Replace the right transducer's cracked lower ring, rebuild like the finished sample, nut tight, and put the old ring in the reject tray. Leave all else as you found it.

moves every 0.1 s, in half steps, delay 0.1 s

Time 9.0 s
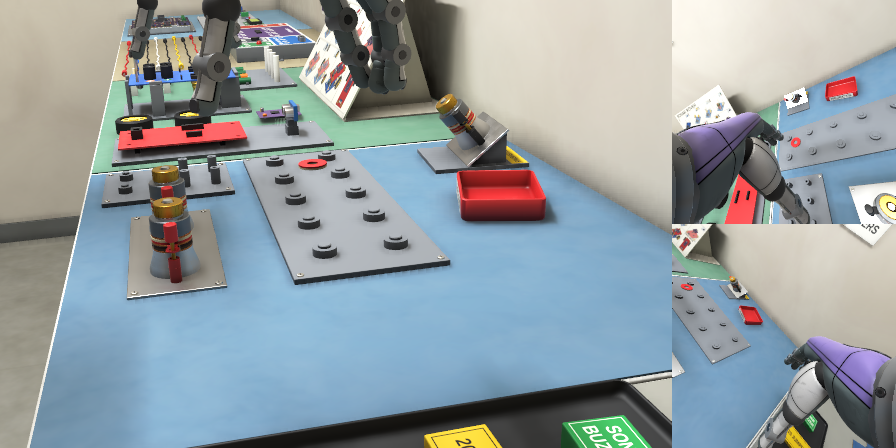C521 R493525377500600500584500554096t515488623i521606624m504606625r487607622e439491298 L456532488500600500416500446096t515512623i521394624m504394625r487393622e376517508

hold
B500501495
B500505482
B500510465
B500515450
B500518439
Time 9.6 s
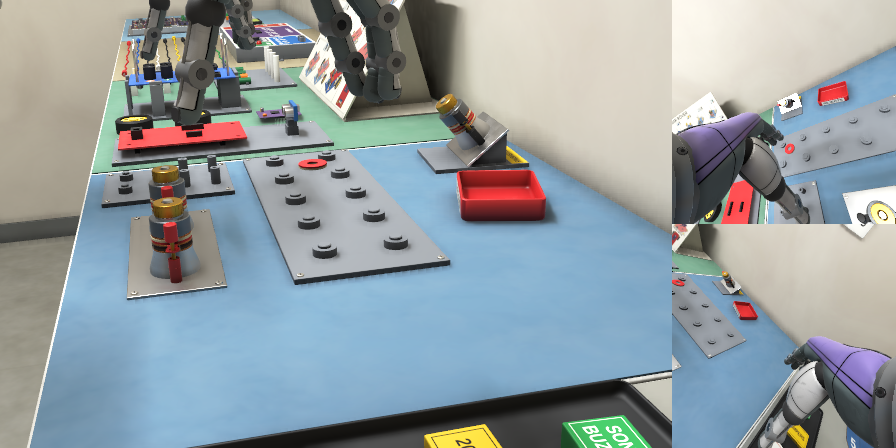C521 R491525370500600500588500548096t515488623i521606624m504606625r487607622e433491296 L462532483500600500412500452096t515512623i521394624m504394625r487393622e381517508

B501519434
B501519434
B501517441
B500514454
B500509469
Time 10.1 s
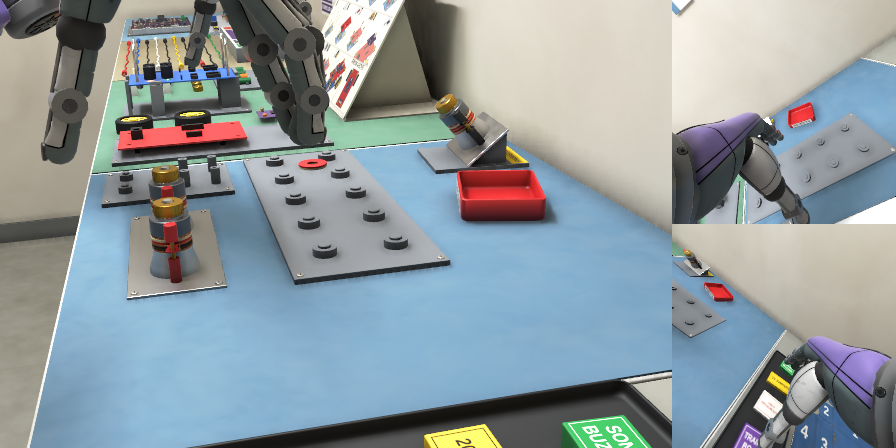C521 R480525348500600500596500527096t515488623i521606624m504606625r487607622e407491289 L478532465500600500404500473096t515512623i521394624m504394625r487393622e405517508

B500504486
hold
hold
hold
hold
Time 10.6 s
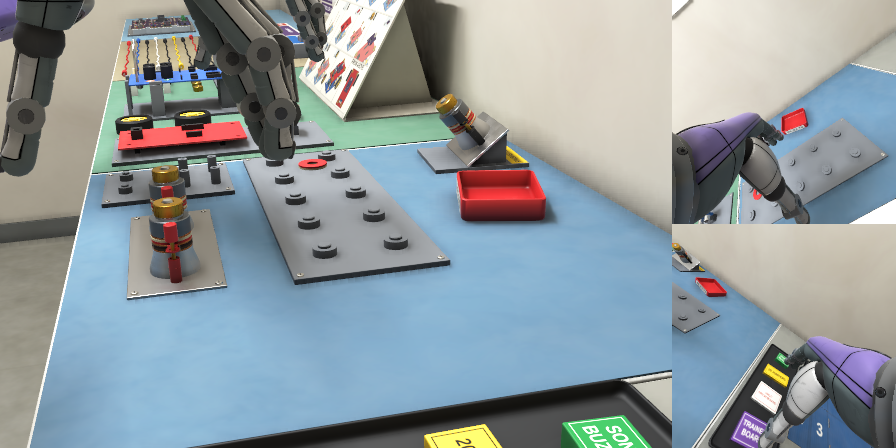C521 R478525344500600500597500523096t515488623i521606624m504606625r487607622e400491288 L480532461500600500403500477096t515512623i521394624m504394625r487393622e411517507

hold
Lr500501500
Li501500500m501500500r500518501
Li502500500r501548490
Li502500500m502500500r502562461
Lr502542450
Lr502515459
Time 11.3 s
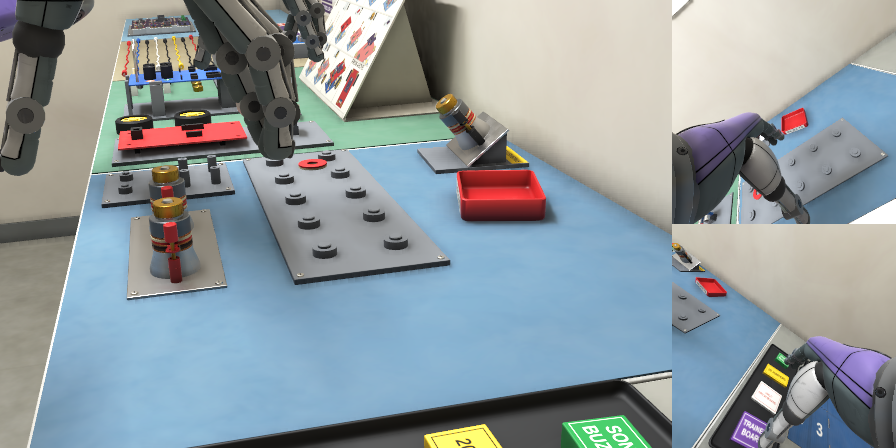C521 R478525344500600500597500523096t515488623i521606624m504606625r487607622e400491288 L480532461500600500403500477096t515512623i523395624m505394625r488445608e411517507

Lr501502484
Lr500501494
L499500498t500498501i500505501m500502500r500500497
L489508484500504500500t500493501i500511501m500508500
L477520467500512500500t500489501i501514501m500512500
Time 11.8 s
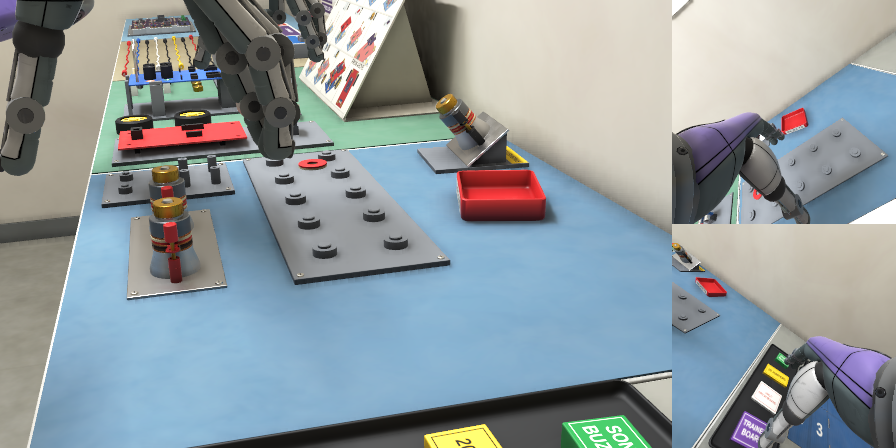C521 R478525344500600500597500523096t515488623i521606624m504606625r487607622e400491288 L480532461500600500403500477096t515512623i523396625m506394625r490460567e411517507

L464534444500518500500t500488501i501512500m500512500
L453544426500524500500t500488500i500511500m500512500
L446548417500526500500t500488500i500511500m500512500
L444548418500526500500t500488500i500511500m500512500
L451544426499524502500t500488500i500511500m500512500e514512490
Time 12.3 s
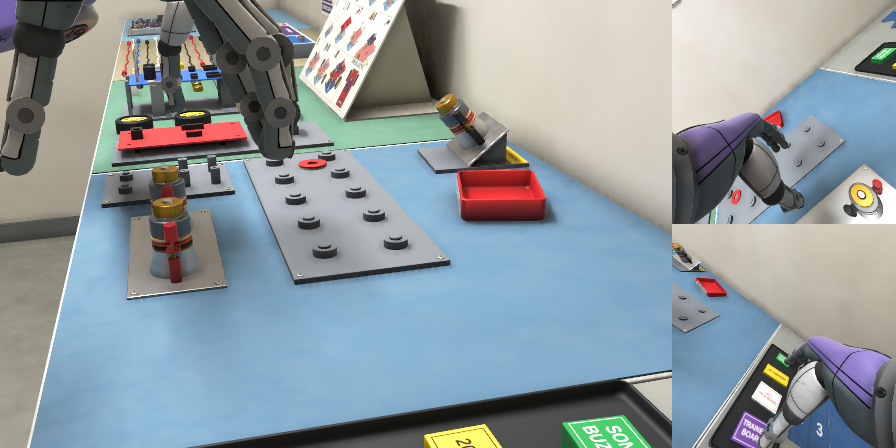C521 R478525344500600500597500523096t515488623i521606624m504606625r487607622e400491288 L470541445501600500400501494063t515494624i524417626m506413625r490460566e412521506

L458538439499520502500t500490500i500505500m500510500
L469528455500516500500t500497500i500504500m500505500
L481518470500510500500t500497500m500503500
L491508484t500499500
L496502495t501487497i499507498m500507498r500500498
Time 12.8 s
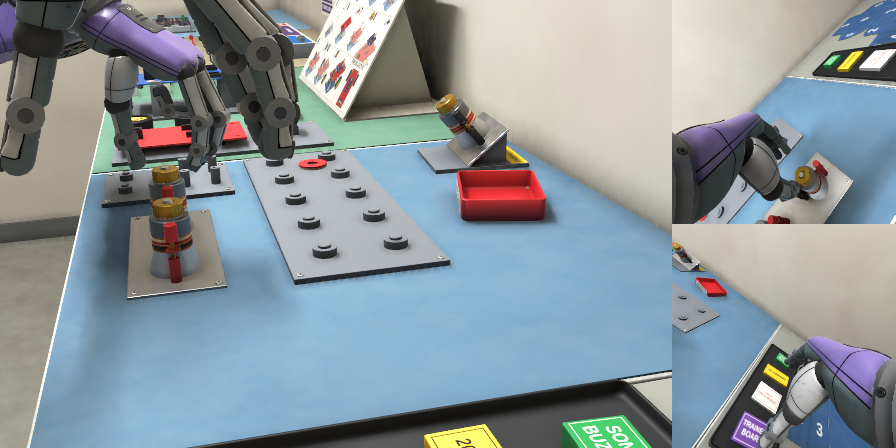C521 R478525344500600500597500523096t515488623i521606624m504606625r487607622e400491288 L460550431501600500401500511040t515482625i524427626m506426625r490460566e416524503

Lt500499500i500501500m500501500r500500499
L500500500t499501500i500498500r500500501
Lt499504501m500497501r500500501
hold
hold
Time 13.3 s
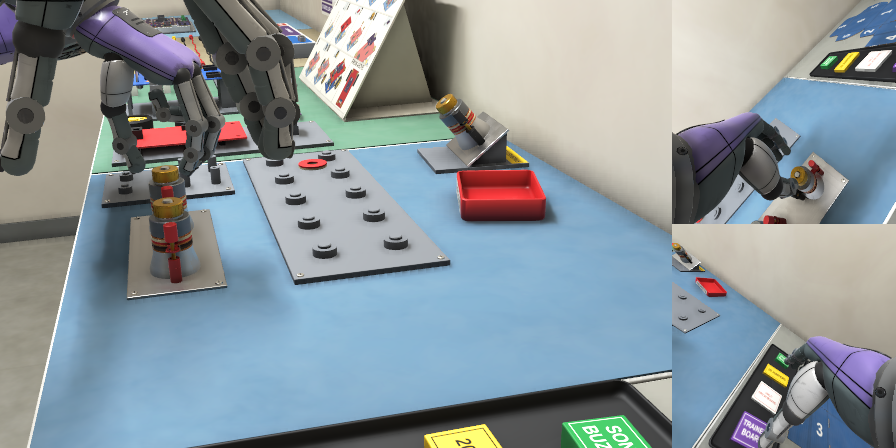C521 R478525344500600500597500523096t515488623i521606624m504606625r487607622e400491288 L459550430500600500401500511035t515478624i524428625m506428625r490460566e416524503

E507497
E529488
E561474
E592460
E611452
E612451
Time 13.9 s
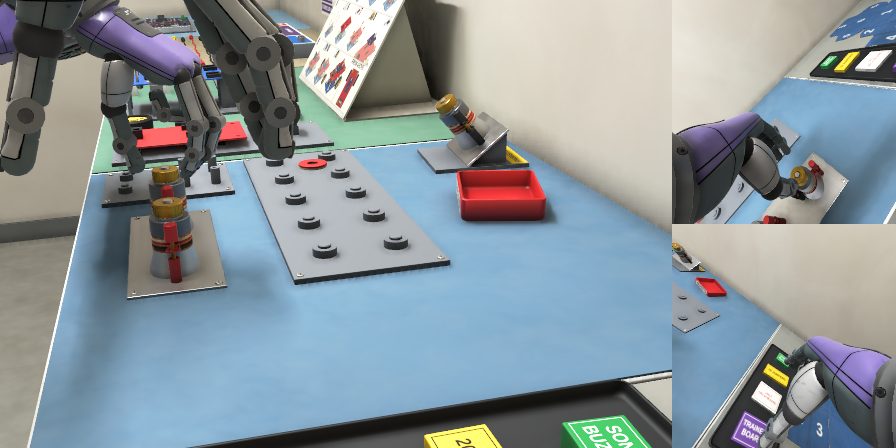C521 R478525344500600500597500523096t515488623i521606624m504606625r487607622e400491288 L459550430500600500401500511036t515479624i524428625m506428625r490460566e416524503

E593459
E561474
hold
hold
hold
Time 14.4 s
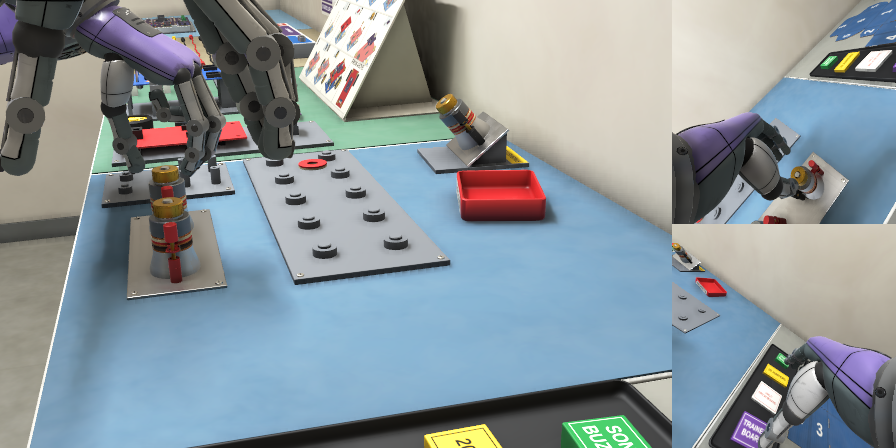C521 R478525344500600500597500523096t515488623i521606624m504606625r487607622e400491288 L459550430500600500401500511036t515479624i524428625m506428625r490460566e416524503

hold
hold
hold
L500502500500520500500t500498500i500501500m500502500
L498504499500544500500t500495500
L497508501499572502500t501485497i499506499m500506498r500500498
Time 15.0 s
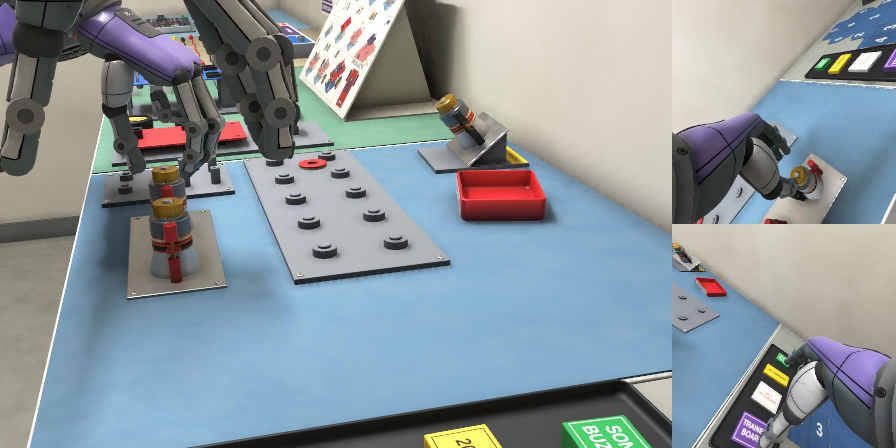C521 R478525344500600500597500523096t515488623i521606624m504606625r487607622e400491288 L459551430500600500402500522034t515478624i524428625m506429625r490460566e416525504

L499510502499592502500t500498500i500501500m500501500r499500500
L500510500498602499500t500504501i500500501r500500501
L500508500498606499500i501499501r500500501
L500510500500604500500
L500510500501606498500t500501500
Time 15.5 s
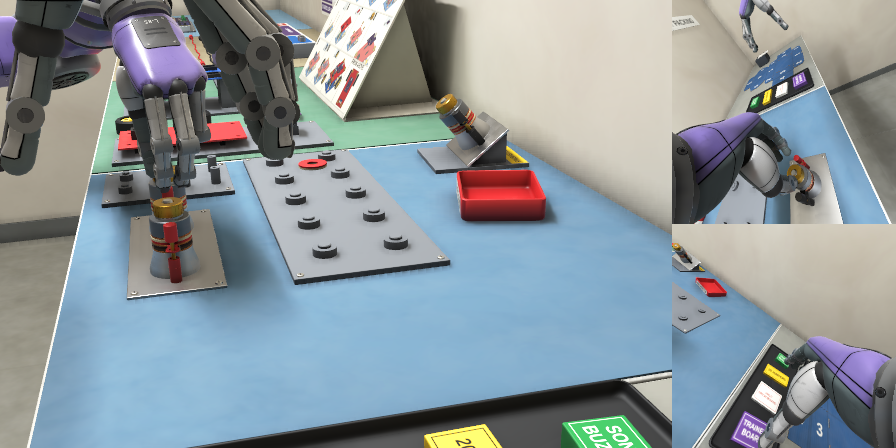C521 R478525344500600500597500523096t515488623i521606624m504606625r487607622e400491288 L459553430499600500454500589030t515476625i524430626m506431625r490460566e411534508

L500510500501606498500e545512456
L500510500500608500500e552504444
L500510500500604500500e556500435
L501510498500604500500e552484433
L501510498501606498500e546452437
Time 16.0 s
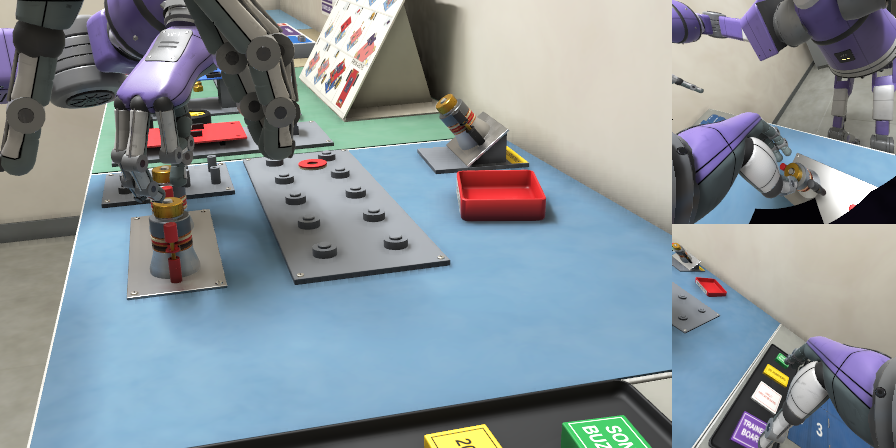C521 R478525344500600500597500523096t515488623i521606624m504606625r487607622e400491288 L459556430499600499548501588030t515476625i524430626m506431625r490460566e423538495

L500510500501606498500e539430440
L500510500501606498500e530422441
L500510500501606498500e521410440
Re502502501 L500508500501604498500e510396437
L500508500501602498500e504402434
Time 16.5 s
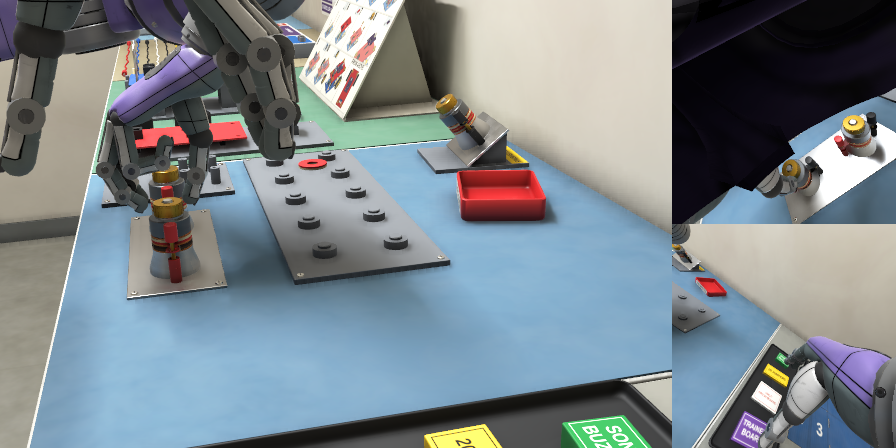C521 R478525344500600500597500523096t515488623i521606624m504606625r487607622e400491288 L459559430500600499600500508030t515476625i524430626m506431625r490460566e432520479

L500506500500584500500e498430449
L501506503502562501500e496460468
L501504503500534500500
L500502500500512500500
L500500500500502500500
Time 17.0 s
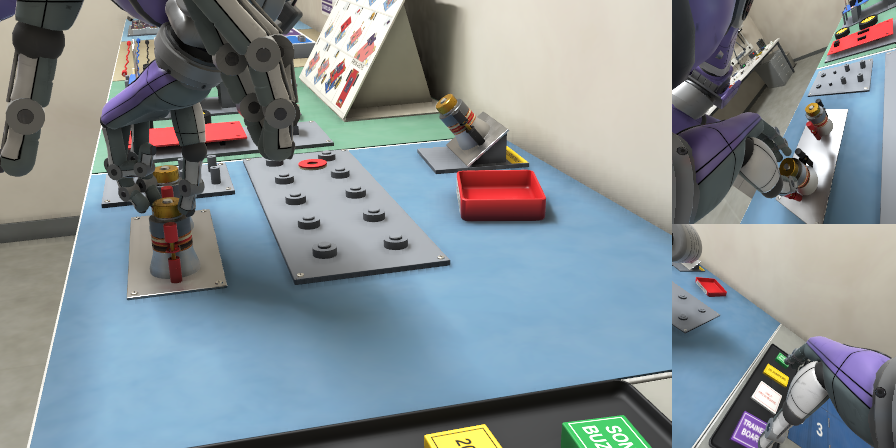C521 R478525344500600500597500523096t515488623i521606624m504606625r487607622e400491288 L459560430500600500588500452030t515476625i524430626m506431625r490460566e432504468

hold
Lt500497500i500504500m500503500
L500502500t500491500i500510500m500508500
Lt500495500i500505500m500503500
L500502500t501491498i499503499m500502499r500500499
L498502499500498500500t502480493i498507496m500506496r500500497
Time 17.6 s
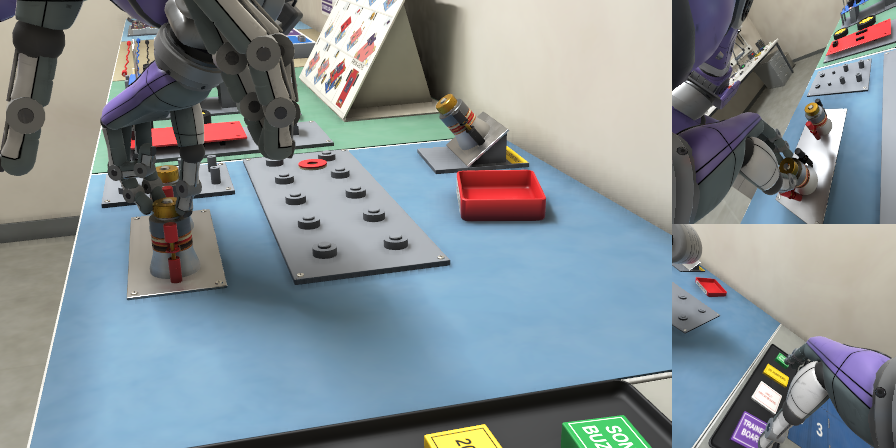C521 R478525344500600500597500523096t515488623i521606624m504606625r487607622e400491288 L459560430500600500588500452022t515473625i524436626m506436625r490460566e432504468

L498502499500490500500t503471488i498513495m500511495
L498500499500480500500t503471488i498514495r500500497
L497500501500468500500t503471488i498515495m499512495r500500497e496498509
L497500501500456500500
L497500501500442500500r500500497
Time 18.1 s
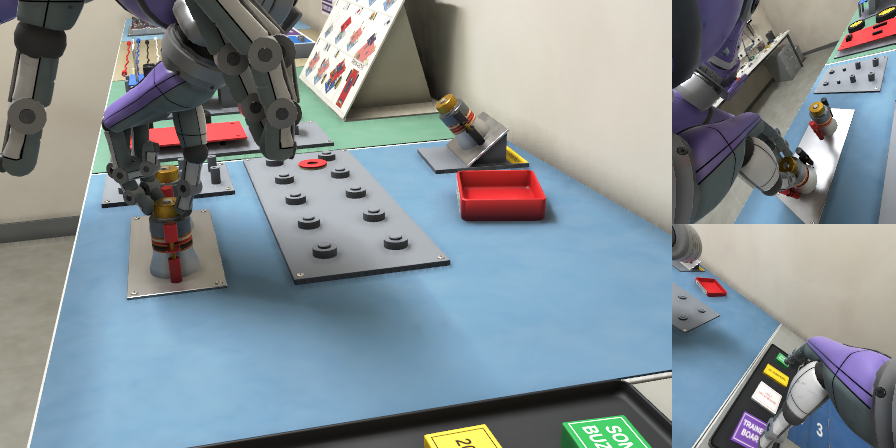C521 R478525344500600500597500523096t515488623i521606624m504606625r487607622e400491288 L459560430500600500593500464018t514470624i524436625m506437624r490460562e432504469

L498500499500428500500t505471489m500511496e488500534
L498500499499412502500r500499497
L496500498497398501500
L497500501498394499500e466520584
L497500501500394500500t505470488r500499498e459536591
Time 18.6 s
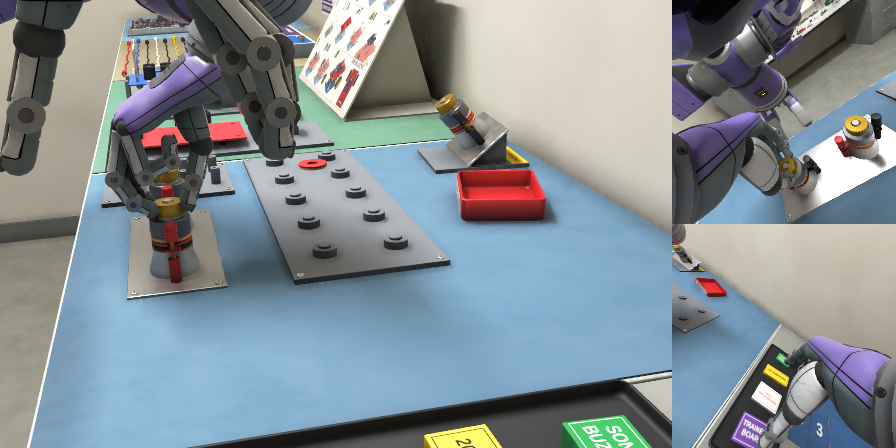C521 R478525344500600500597500523096t515488623i521606624m504606625r487607622e400491288 L459560430500600500594500534018t514470624i525437625m506437624r490459558e428505480

L498500499499394502500
L498500499497390501500
L496500498498394499500
L496500498500392500500
L498500499499396502500
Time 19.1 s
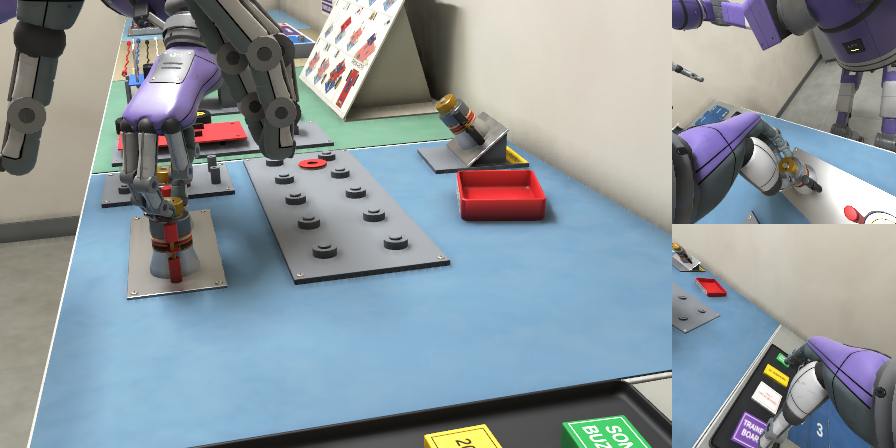C521 R478525345500600500597500523096t515488623i521606624m504606625r487607622e400491288 L459560430500600501523499597018t514470624i525437625m506437624r490458556e414509501

L498500499498398499500t507470488m499512495r500499500
L496500498498408499500e447432506
L497500497498422499500
L499500497498428499500e475438478
L496500498500428500500e487462484
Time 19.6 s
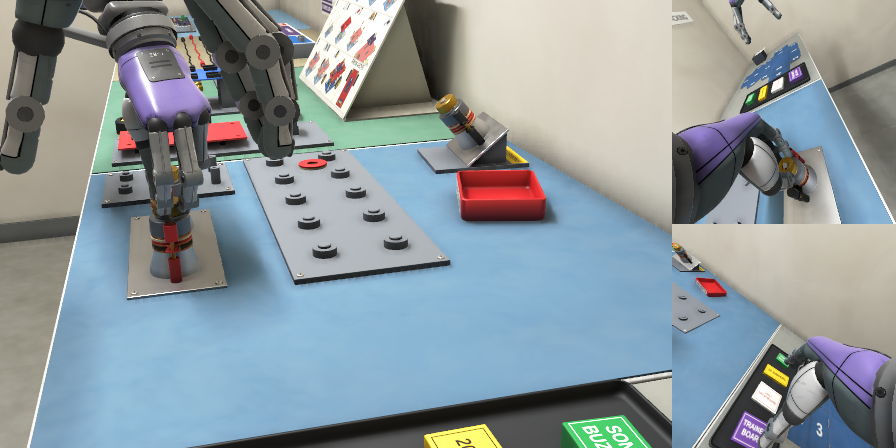C521 R478524344500600500597500523096t515488623i521606624m504606625r487607622e400491288 L459560430500600501442499581018t514470624i525437625m505437624r490457556e400494506

L497500497500428500500e505488489
L499500497500426500500e520504489
L499500497500416500500e542520483
L499500497500402500500e565532469
L499500497501396498500e581538454
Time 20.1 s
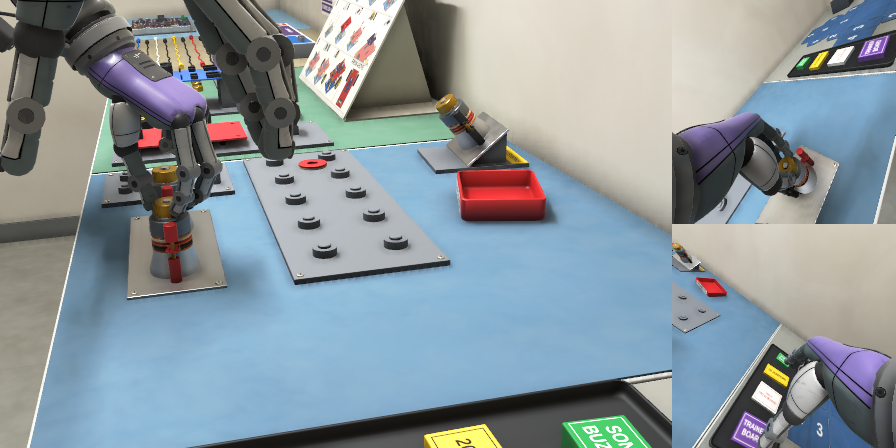C521 R478525344500600500597500523096t515488623i521606624m504606625r487607622e400491288 L459560430499600500403499524017t515470624i525437625m505437624r490457556e403492502

L501500498501392498500e587538433
L501500498500394500500
L501500498500392500500
L501500498503390499500
L501500498502392501500e533478412
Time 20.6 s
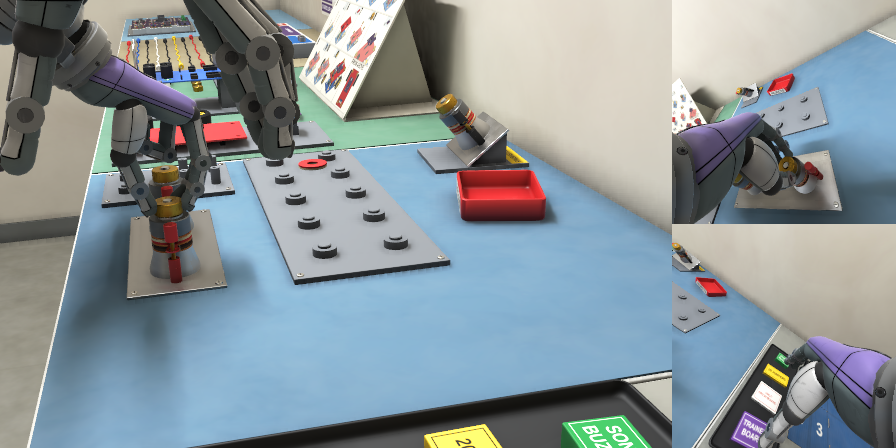C521 R478525344500600500597500523096t515488623i521606624m504606625r487607622e400491288 L459560430500600499425499434018t515470624i525437625m505437624r490457556e422498486

L501500498502392501500e523476421
L500500500502396501500e517486435
L500500500502412501500e509486449
L500500500502436501500
L500500500500464500500
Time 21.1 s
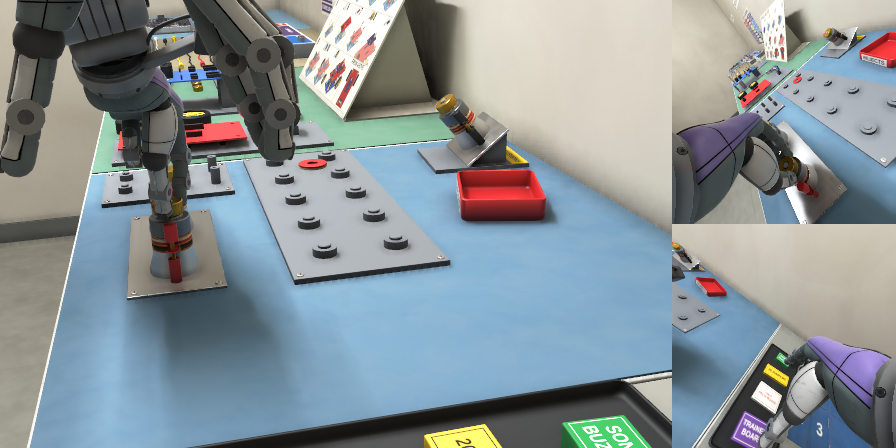C521 R478525344500600500597500523096t515488623i521606624m504606625r487607622e400491288 L459560430500600500510500400017t516470624i525436625m505437624r490457556e428493467

L500500500500486500500
hold
hold
L499500502500510500500t502484495i498509498m500507498
L499500502500520500500t500498500i500501500m500501500
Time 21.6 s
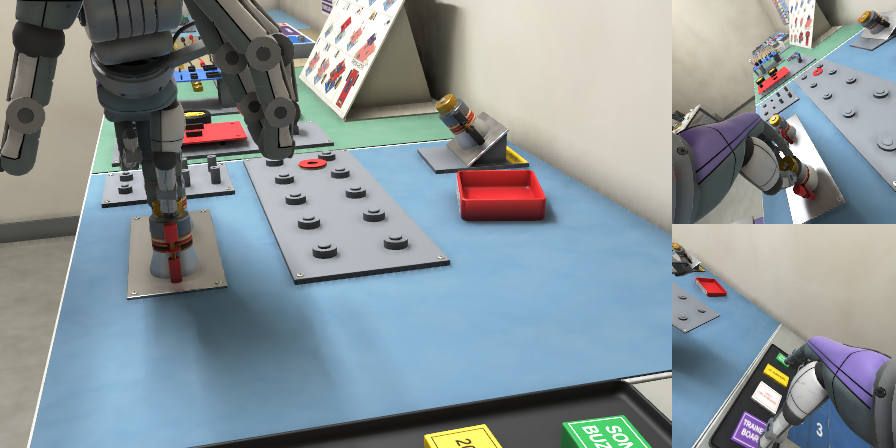C521 R478525344500600500597500523096t515488623i521606624m504606625r487607622e400491288 L459560430500600500527500404017t516470624i525436625m505437624r490457556e429494465

L500500500500538500500t500501500i500499500m500499500
L500500500500558500500t499501500i500499500m500498500e488486519
L500500500498580499500t499501500i500498500m500497500
L500500500498596499500t499502500i500498500m500497500
L500500500500604500500t499503499i500497499m500496499e469494563
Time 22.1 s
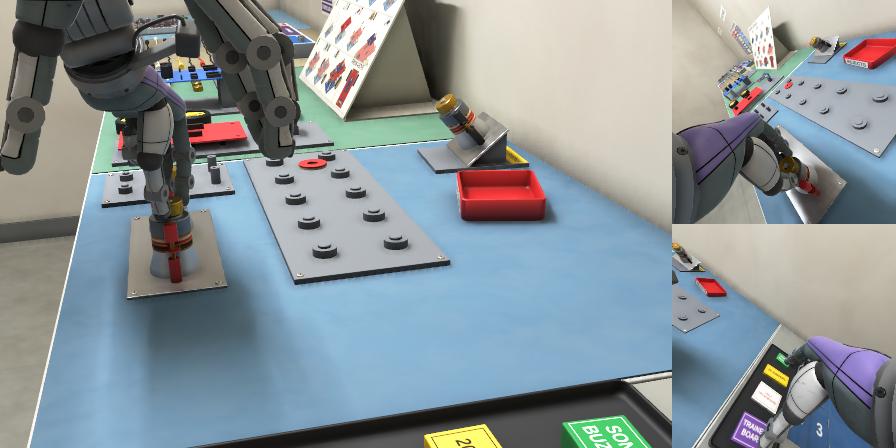C521 R478525344500600500597500523096t515488623i521606624m504606625r487607622e400491288 L459560430500600500483500402023t517473625i525434626m505435625r490457556e426492470

L500500500500604500500t500503500m500498500r500501502e469514578
L498500499500604500500t499502500i499499500m501499501r500501505e471542594
L500500500500604500500r500501505e468564606
L501500503500604500500m501499500r500501506
L501502503500604500500m500499500r500501505
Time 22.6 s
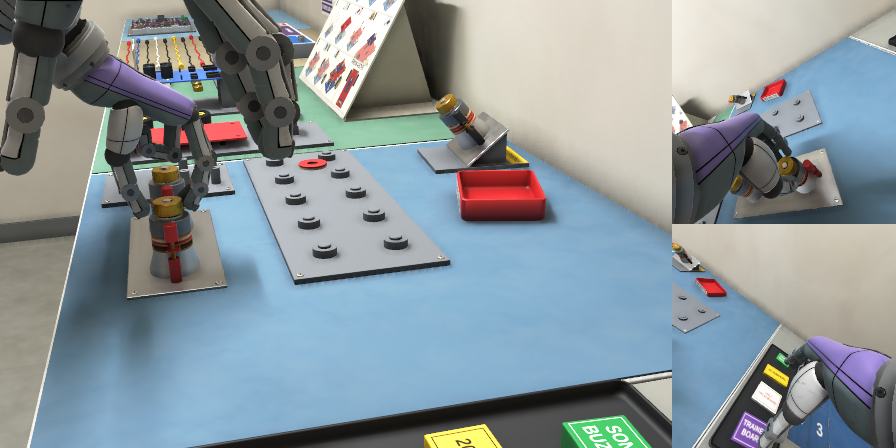C521 R478524344500600500597500523096t515488623i521606624m504606625r487607622e400491288 L459560430500600500409500459029t515476624i524431625m506432625r490458560e418499492

L499500502498604499500r500501504e439546576
L500500500497602501500
L500500500499598502500
L502500501498596499500e476530525
L502500501498592499500
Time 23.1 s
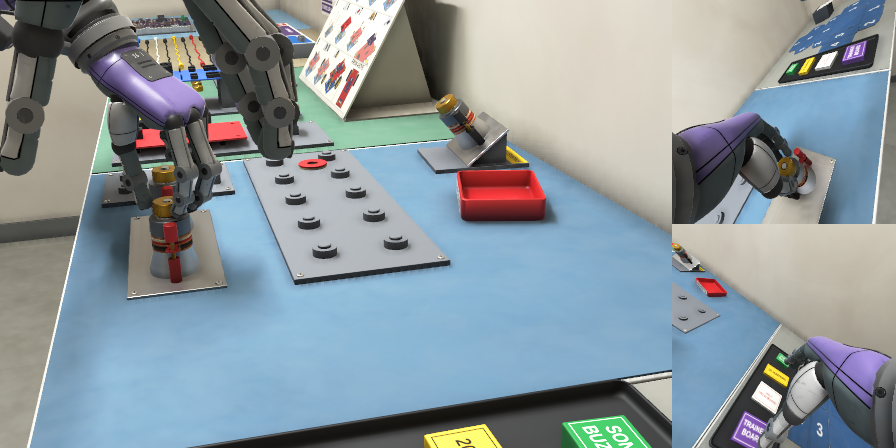C521 R478525344500600500597500523096t515488623i521606624m504606625r487607622e400491288 L458560430500600501414499551030t515476624i524431625m506431625r490460566e405511510

L502500501499590502500e520550500
L502500501499596502500
L502502501500600500500
L501502498500606500500
L501502498500608500500
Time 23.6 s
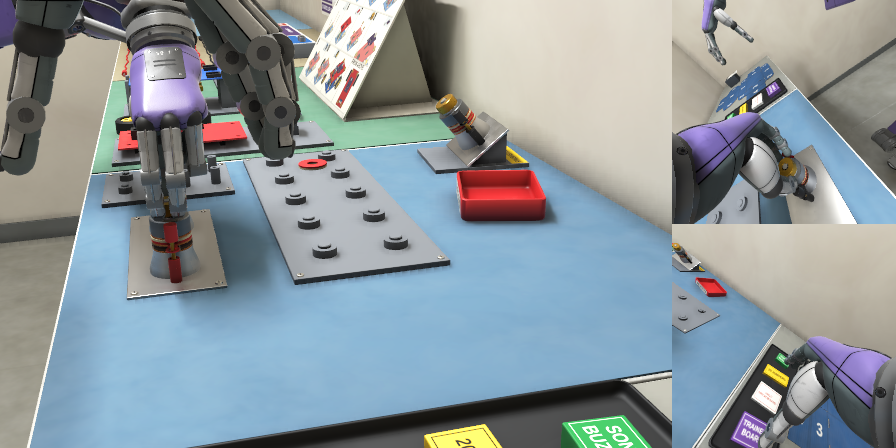C521 R478525344500600500597500523096t515488623i521606624m504606625r487607622e400491288 L459560430500600500484500599030t515476624i524431625m506431625r490460566e410522509

L500500500500606500500e565510434
L500500500500604500500e562490426
L500500500503606499500
L501500498503604499500e549484421
L501502498503598499500e537468429
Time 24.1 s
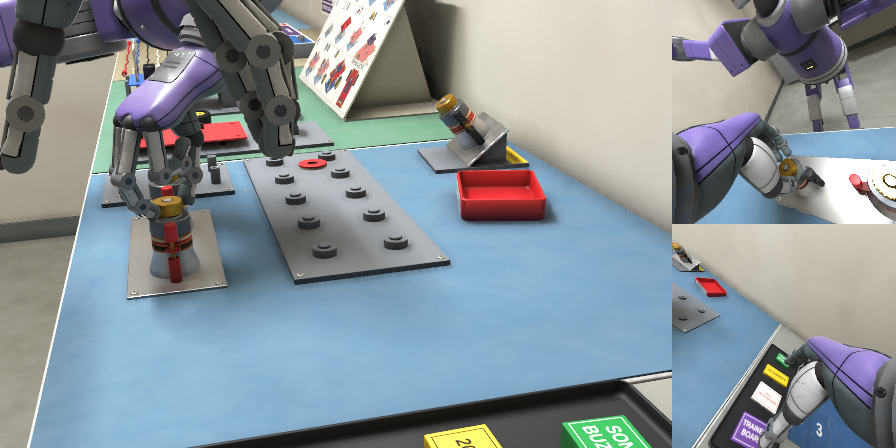C521 R478524344500600500597500523096t515488623i521606624m504606625r487607622e400491288 L459560430500600499573501568030t515476624i524431625m506431625r490460566e426525491

L500500500503580499500e525452441
L499500502503550499500e510460465
L499498502503524499500
L502500501
hold
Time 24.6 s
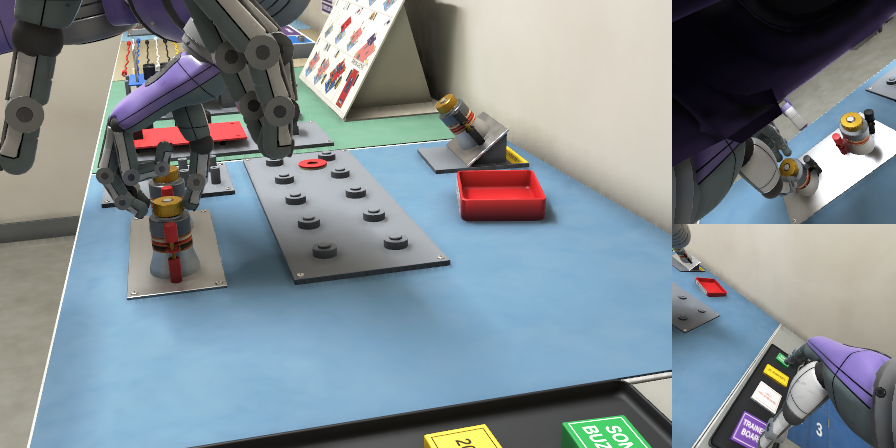C521 R478524344500600500597500523096t515488623i521606624m504606625r487607622e400490288 L459560430500600500599500514030t515476624i524431625m506431625r490460566e432517479

hold
Lt500495500i500504500m500504500
Lt500489500i500510500m500510500e497488501
L500500500500498500500t500497500i500501500m500501500
Re500502500 Lt501491497i499501499m500501498r500500499e497486503
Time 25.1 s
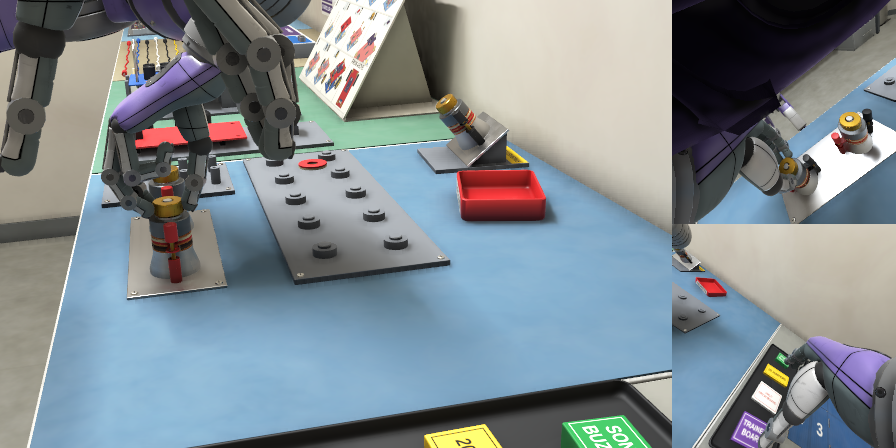C521 R478525344500600500597500523096t515488623i521606624m504606625r487607622e400491288 L459560430500600500599500514021t515473625i524436626m506437625r490460566e432516478

L500502500500492500500t502481493i498505497m500504496r500500497
L498500499500484500500t502476491i498509497m500508496
L497500501500464500500i499509497r500500497
L496500498500442500500t503477492i499511497m500508498r500500497
L496498498500420500500
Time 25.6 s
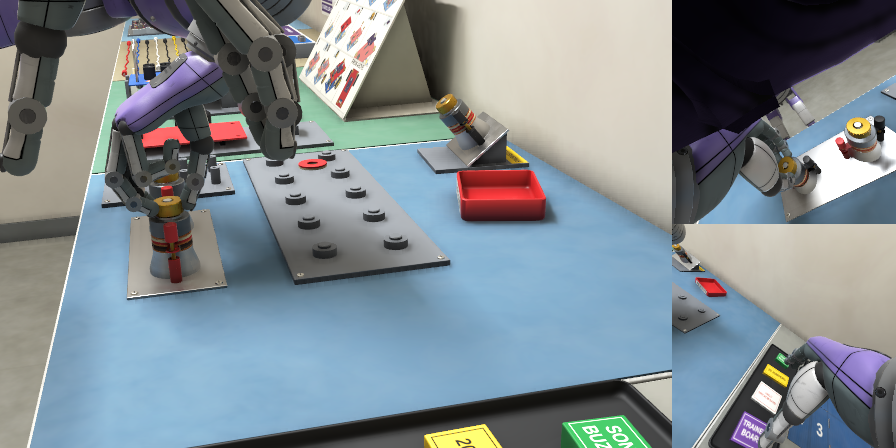C521 R478525344500600500597500523096t515488623i521606624m504606625r487607622e400491288 L459560430500600500594500534019t514470623i524436624m506437623r490459562e431515481

L496498498498402499500r500499497e453498575
L498500499498394499500
L498500499497394501500e435488576
L498500499497392501500t505476492i498509497m499508497r500499498
L498500499500392500500e427466558
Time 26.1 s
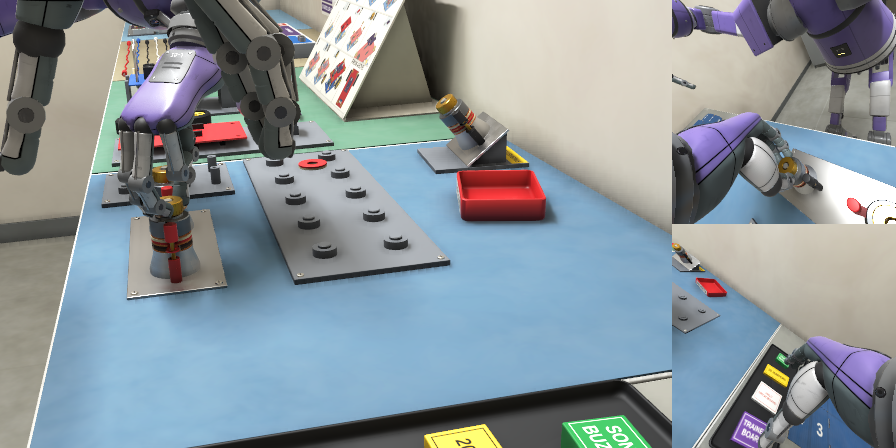C521 R478525344500600500597500523096t515488623i521606624m504606625r487607622e400491288 L459560430500600500531500595018t514471624i524437625m506437624r490458558e418514499

L496500498500396500500
L496500498498400499500t505477492i498510497r500499499
L499498497498408499500e453440508
L499498497498416499500
L497500497498424499500e481454490
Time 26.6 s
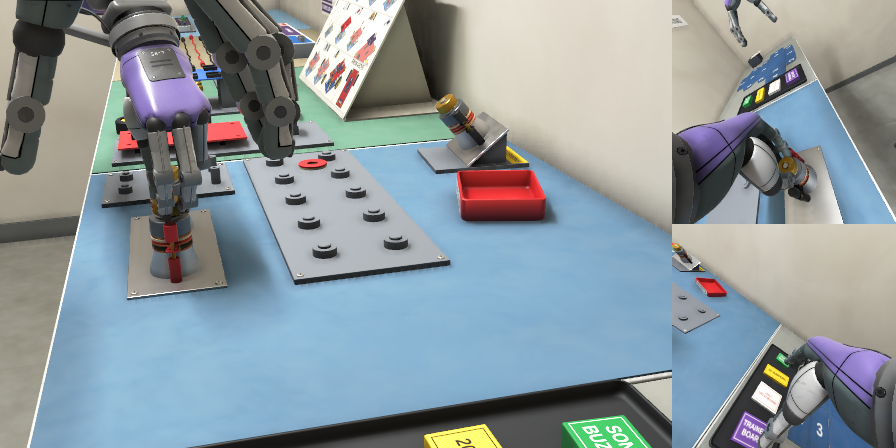C521 R478524344500600500597500523096t515488623i521606624m504606625r487607622e400491288 L459560430500600501445499583018t515470624i523436625m505437624r490457556e402502508

L497500497498422499500e497482492
L499500497500422500500e517506492
L499500497500416500500e537520485
L499500497500406500500e560532471
L499500497501396498500e578530451
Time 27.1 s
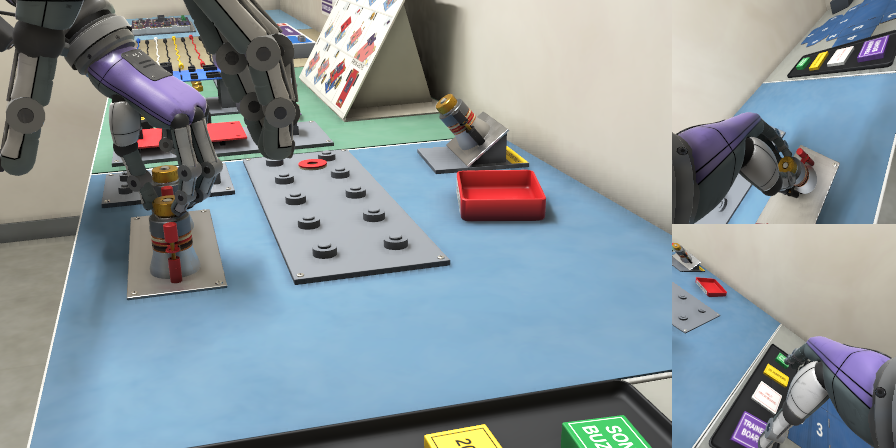C521 R478524344500600500597500523096t515488623i521606624m504606625r487607622e400491288 L459560430499600500403499524018t515470624i523435625m505437624r490457556e403498505

L499500497501392498500
L502500496500394500500t503478492i499512496m501509496
L501500498500392500500e555472406
L501500498501392498500
L501500498503392499500e541486413
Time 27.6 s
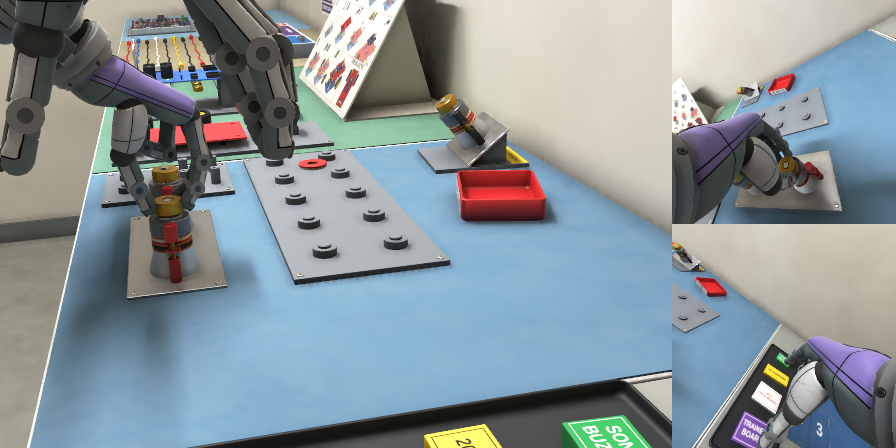C521 R478525344500600500597500523096t515488623i521606624m504606625r487607622e400491288 L459560430500600499426499433018t515470624i524436625m506437624r490457556e421498488

L501500498502394501500e526476418
L501500498502394501500e521482426
L500500500500404500500e515490445
L500500500500422500500e505486459
L500500500500448500500
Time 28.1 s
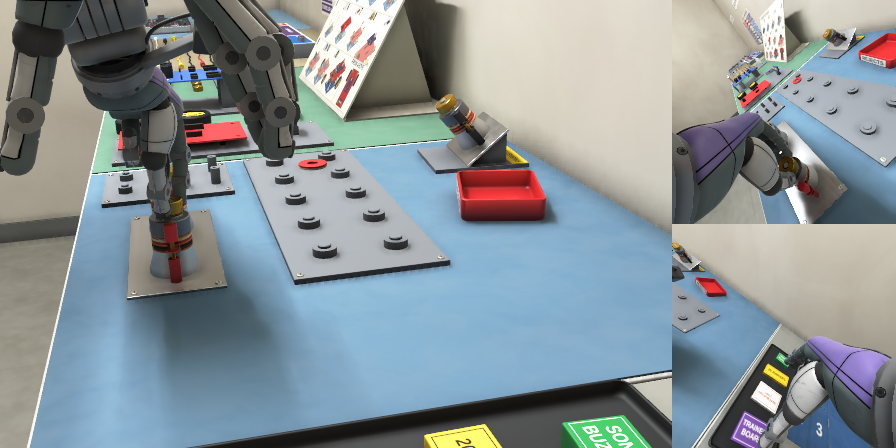C521 R478525344500600500597500523096t515488623i521606624m504606625r487607622e400491288 L459560430500600499510499400018t515470624i524436625m506437624r490457556e428494468

L500498500500476500500
hold
hold
L500500500500510500500t503482494i498509497m499508497
L500500500500520500500t501493498i499503499m500503499
